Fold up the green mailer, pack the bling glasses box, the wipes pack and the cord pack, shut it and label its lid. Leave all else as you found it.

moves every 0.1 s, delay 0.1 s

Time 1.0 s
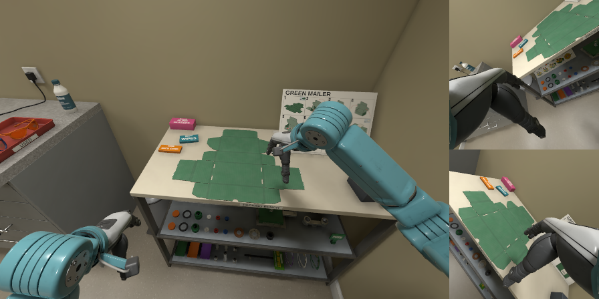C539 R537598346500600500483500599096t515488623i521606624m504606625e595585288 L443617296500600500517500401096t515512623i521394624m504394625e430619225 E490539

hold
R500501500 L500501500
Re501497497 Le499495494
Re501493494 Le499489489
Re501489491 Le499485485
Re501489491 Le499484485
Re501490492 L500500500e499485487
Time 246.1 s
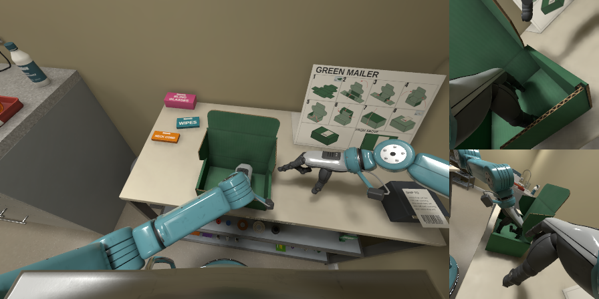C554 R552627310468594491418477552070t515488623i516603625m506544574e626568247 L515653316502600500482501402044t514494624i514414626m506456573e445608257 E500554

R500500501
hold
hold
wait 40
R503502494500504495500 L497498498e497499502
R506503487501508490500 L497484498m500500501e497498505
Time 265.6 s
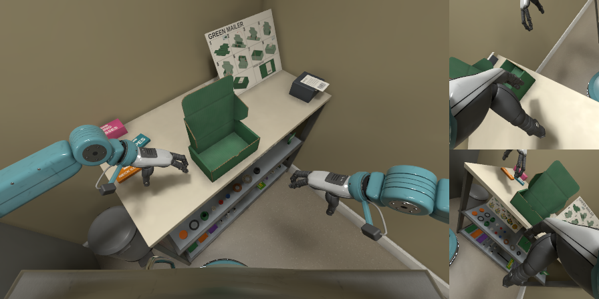C554 R559629296500600500429500571096t515488623i521604625m504606625e631557239 L452629315500600500413500451096t515509624i522397625m504395625e379578254 E500554

L473500520503481499500m500505500
L473500520502481500500m500505500
L473500520502481500500m500505500
L473500520503481500500t500495501i500502500m500501500
L473500520503480500500t500500501i500500499m500501500
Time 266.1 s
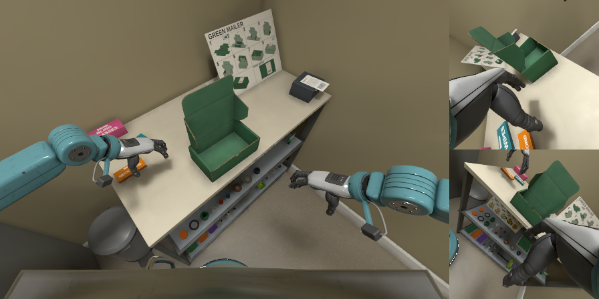C554 R559629296500600500429500571096t515488623i521604625m504606625e631557239 L438629326500600505435504424085t515503624i521404626m504403625e376576250 E500554

L474500520503480500500t500501500
L474500520503481500500
L474500521503481500500
L474500520503481499500
L474501520502481499500
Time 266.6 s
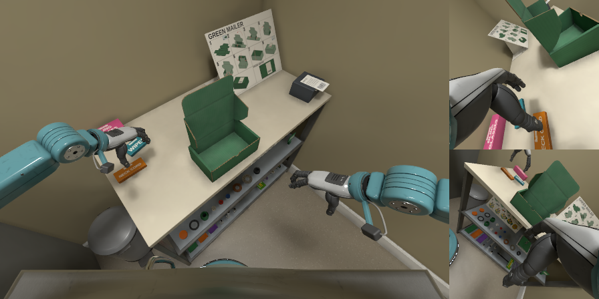C554 R559629296500600500429500571096t515488623i521604625m504606625e631557239 L424629337498600509466508406085t515503624i522403625m504403625e377578248 E500554

L473500520502481500500
L474499521503481500500
L474500520503481500500
L474500520503481500500
L474500520503481500500
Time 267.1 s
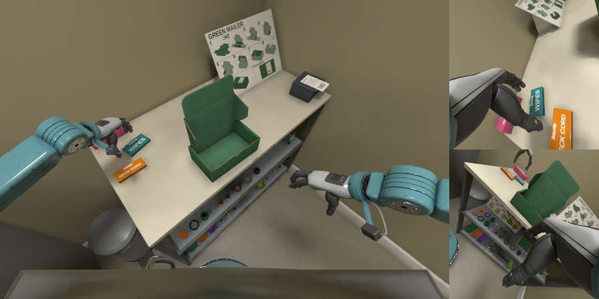C554 R559629296500600500429500571096t515488623i521604625m504606625e631557239 L410629347496599513500513401085t515503624i522403625m504403625e382583251 E500554

L474500520503481500500
L474500521503481500500
L474500521502481500500
L474500520502481500500
L474499520503480500500
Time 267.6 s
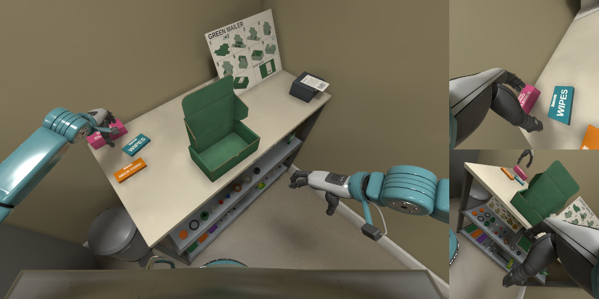C554 R559629296500600500429500571096t515488623i521604625m504606625e631557239 L395629358492599515534516407085t515503624i522403625m504403625e389587259 E500554

L474500520503480501500
L474500521503481501500
L474502521503482500500
L474512521502488500500
L476521519501494500500
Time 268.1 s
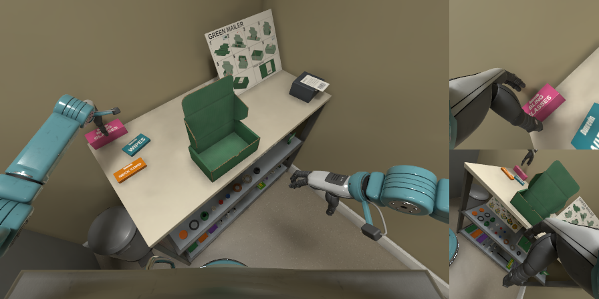C554 R559629296500600500429500571096t515488623i521604625m504606625e631557239 L381630369487598516563520425085t515503624i522403625m504403625e398587271 E500554

L484516512
L491506505
Lm499490499
Lm499487499
Lm499485498
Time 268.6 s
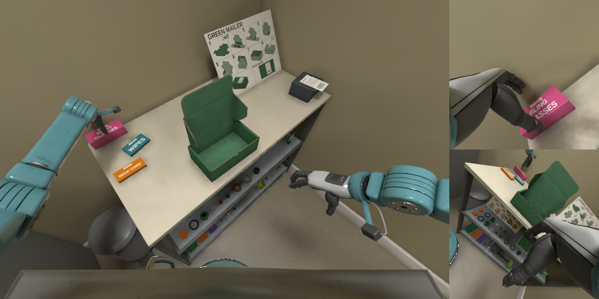C554 R558629297500600500429500571096t515488623i521604625m504606625e631557240 L377634373485597518565524428080t515503624i521404625m505413626e400587274 E500554

Li499500501m499483498
Lm499482497
Lm499480497
Lm499479497
Lm499478496
Lm499476496
Lm499475496
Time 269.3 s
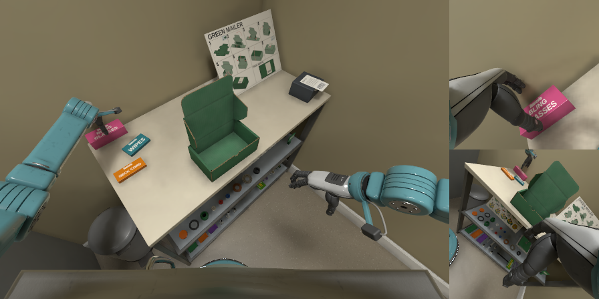C554 R558629297500600500429500571096t515488623i521604625m504606625e631557240 L377634373485597518565523428081t515503624i521404626m504410626e400587274 E500554

Li501500499m499474495
Lm498474495
Lm498473495
L491503504m498472494
L490518506497500498500m499471494
L487539508496500497500m499470493
L487549508
L486543507495501497500t500499500i500503500m500480497
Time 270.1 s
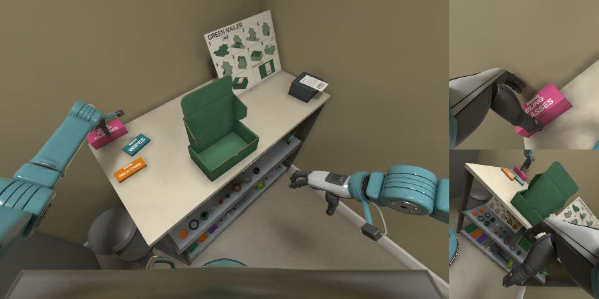C554 R558629297500600501429500571096t515488623i521604625m504606625e630558241 L377642375484597518566524429082t515503624i521404625m503409625e405588278 E500554

L486529506t500495500i500507500m501499500
L497506504499500499500t500498500i500503500m502494500
L497504503499500499500i500499501m502489500
Li500497500m501486499
Lm502483499
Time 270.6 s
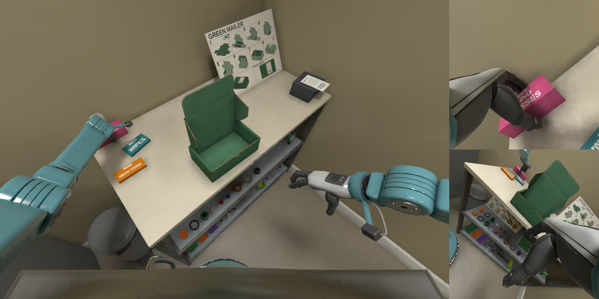C554 R559629296500600500429500571096t515488623i521604625m504606625e631557240 L378650374480596521566529431074t515500624i521407626m504416626e409589277 E500554

Lm501483499
Lm501482498
Lm501480498
Lm501479498
Lm501479498
Lm501478497
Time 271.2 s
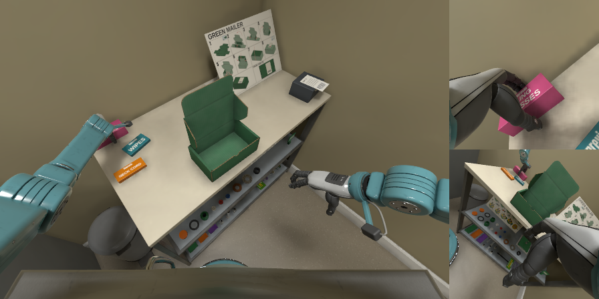C554 R559629297500600500429500571096t515488623i521604625m504606625e631557240 L378650374482596519566527430077t515500624i521406625m504411625e409588278 E500554

L496501504m501477497
Lm501477497
Lm501476497
Lm501476496
Lm501475496
Lm501474496
hold
L495500505499502499500m502474495
Lm502474495
Lm502473495
hold
Lm502473494
Lm502473494
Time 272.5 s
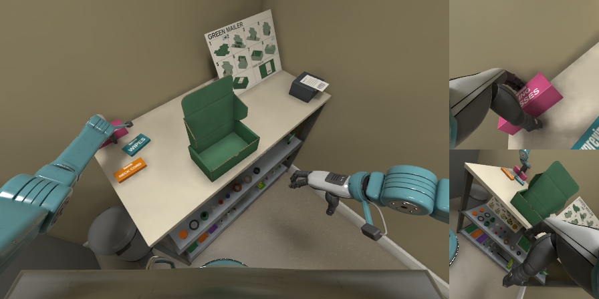C554 R558629297500600500429500571096t515488623i521604625m504606625e631557240 L378650374481596519567527430079t515500624i521406625m504408626e409589278 E500554

Lm502472494
hold
hold
hold
Lm502472493
hold
hold
Lm503472493
hold
Lm503471494
hold
Lm502471494
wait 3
L495499504497503498500t500499500i500502500m500491499
L496500502496504496500t500494501i500505501m500499500
L497501502t500490501i499508501m500502500
Lt501486500i499510500m500503499
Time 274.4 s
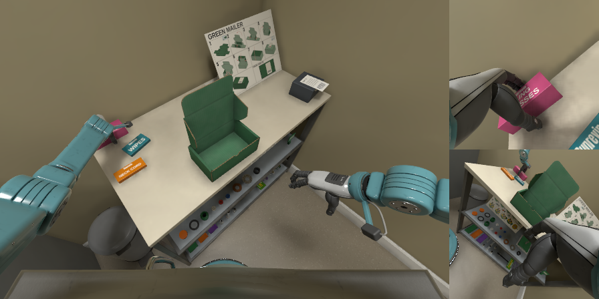C554 R559629297500600500429500571096t515488623i521604625m504606625e631557240 L379650373484597518566524429073t515497625i521409626m504410626e408589277 E500554

Lt501488500i500508500m500502500
Lt500490499i500508500m500503500
Lt500490499i500509500m500506500
L499499500i500510499
L500493498t501489499i500511499m500505499
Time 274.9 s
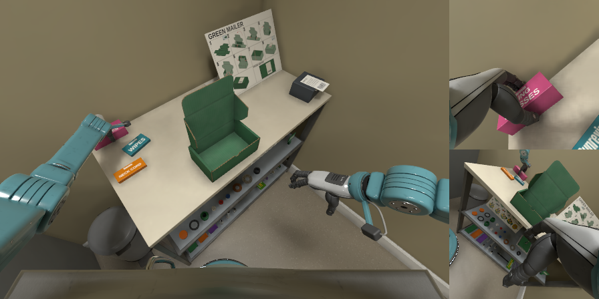C554 R559629296500600500429500571096t515488623i521604625m504606625e631557239 L379651373485597517565523428058t515488625i521416626m504415625e408588277 E500554

L502485496t501487498
L504473495
L506464493
L507459492
L506461492
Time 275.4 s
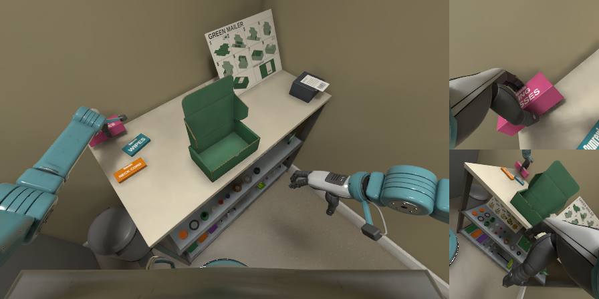C554 R559629296500600500429500571096t515488623i521604625m504606625e631557239 L380638370485597517565522427057t515489624i521418625m504417625e401589270 E500554

L504475495
hold
L500499500
hold
hold
hold
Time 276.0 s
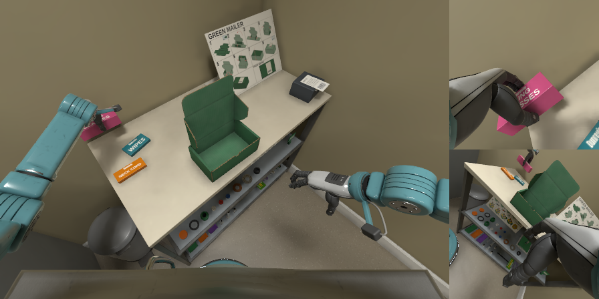C554 R559629296500600500429500571096t515488623i521604625m504606625e631557239 L382629369485598517565522427057t515489624i521418625m504417625e399589269 E500554

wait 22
Lt502487499i499509499m501504500
hold
hold
hold
hold
hold
hold
hold
hold
hold
hold
hold
hold
hold
hold
L518499487
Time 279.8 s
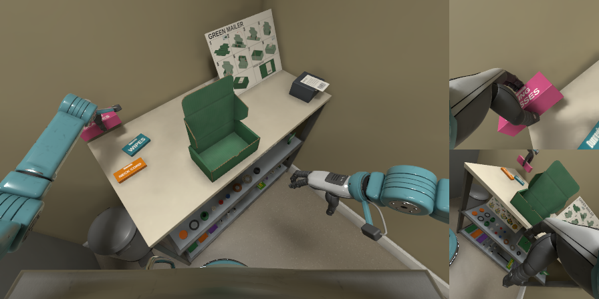C554 R559629296500600500429500571096t515488623i521604625m504606625e631557239 L382629369485598517565522427056t516489624i521418625m505417625e399589269 E500554

L536498474t500486499m500503499e498513480
L544498467e499515477
L544498467e502514479
L544499467
L544499467499501500500
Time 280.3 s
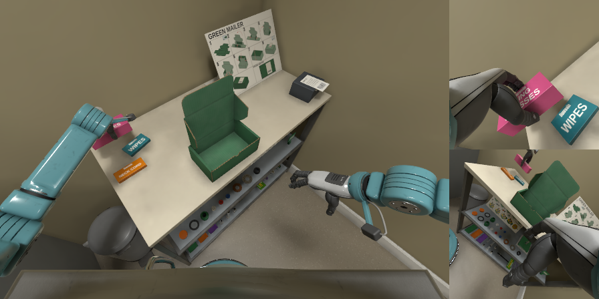C554 R559629296500600500429500571096t515488623i521604625m504606625e631557239 L400628355485597517565523427056t516489624i521418625m504417625e400596259 E500554

L545498467
L545498467
L544498468500501500500
L544499468e514511490
L545498467e516511492
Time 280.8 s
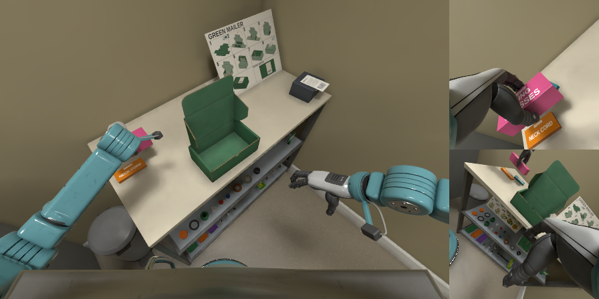C554 R559629296500600500429500571096t515488623i521604625m504606625e631557239 L423627338485597517564523426056t516489624i521418625m504417625e406603251 E500554

L544498467499501499500e519511493
L544498468e522512493
L544498468e526512492
L544499467e536515484
L544498468500501500500e545516476
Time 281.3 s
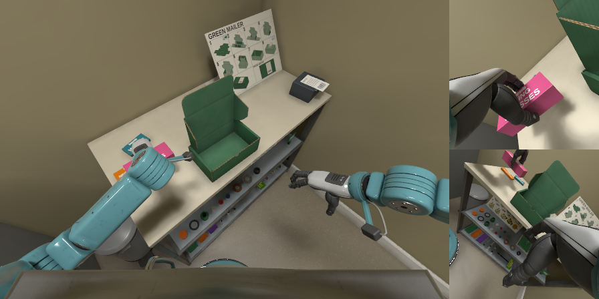C554 R559629296500600500429500571096t515488623i521604625m504606625e631557239 L447626321486597517563522426056t516489624i521418625m504417625e420610246 E500554

L544498469e543513479
L545498473e536507489
L546499490e536502505
L547500510499501500500
L546500525e537492531
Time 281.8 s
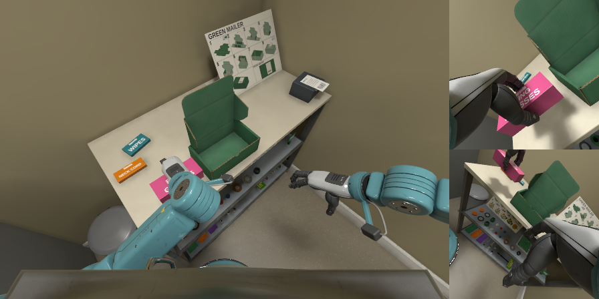C554 R559629296500600500429500571096t515488623i521604625m504606625e631557240 L471625310486597518562523425056t516489624i521418625m504417625e441613244 E500554

L543500532e528485543
L540500536e522479549
L538500538e520475549
L529499543e516472548
L519499549e510468546
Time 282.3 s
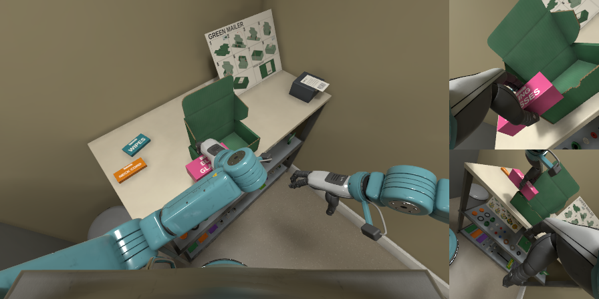C554 R559629296500600500429500571096t515488623i521604625m504606625e631557239 L492626327485597517562522425056t516489624i521418625m504417625e454602268 E500554

L511500553e507465543
L508504552e508464538
L507519540e509471526
L506536525e512480514
L503548511e512488505
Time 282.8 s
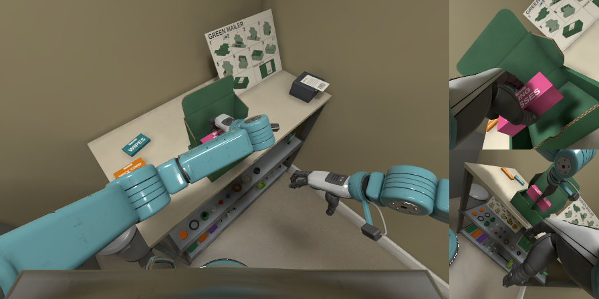C554 R559629296500600500429500571096t515488623i521604625m504606625e631557239 L498631351485597517562522425056t516489624i521418625m504417625e460585284 E500554

L501549503e514493500
L499539500e513496498
L499525500t500490500i500507500e510497498
L500512500t500497500i500502500m500501500e505498499
Lt500501500i500499500m500499500
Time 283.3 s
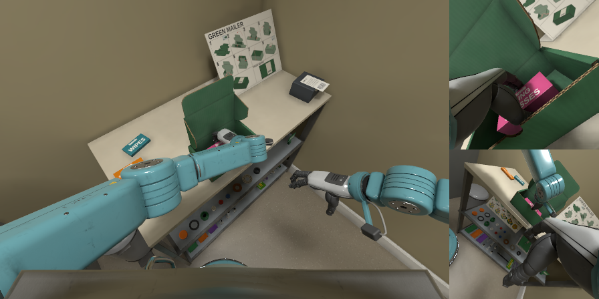C554 R559629296500600500429500571096t515488623i521604625m504606625e631558239 L498650353486597517562522425057t516489625i521418625m504417625e466583284 E500554

Lt500501500i500499500m500498500
Lt500501500i500498500m500498500
Lt500502500i500498500m500498500
Lt500506500i500495500m500495500
Lt500505500m500496500
hold
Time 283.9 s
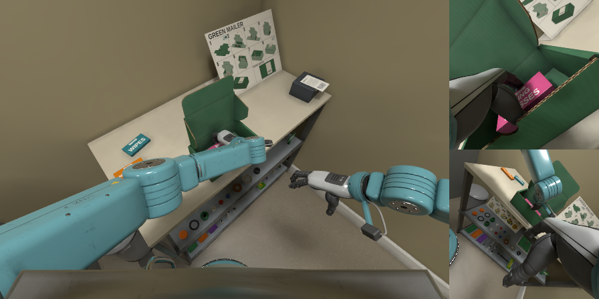C554 R559629296500600500429500571096t515488623i521604625m504606625e631557239 L499650353486598517562522424069t515495625i521412625m504411625e466583284 E500554

hold
L500496500
L500477501e486494512
L500458500t500503500i500496500m500496501e477488519
L500452495t500504500i500495500m500495501e476484520
L502457487m500496500e481485516
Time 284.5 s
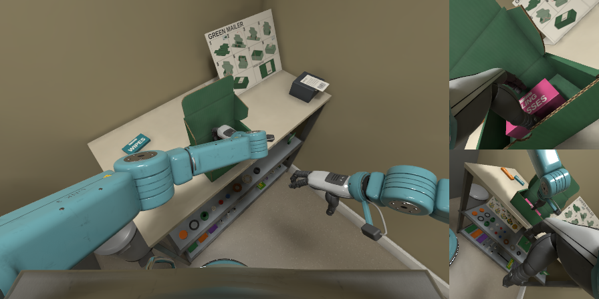C554 R559629296500600500429500571096t515488623i521604625m504606625e631557239 L499639353487598518562522424074t515497625i521409625m504409625e458579290 E500554

L505474471e486496507
L507491457e490508498
L502499456e490513495
L496501464e489511495
L495500469e489494506
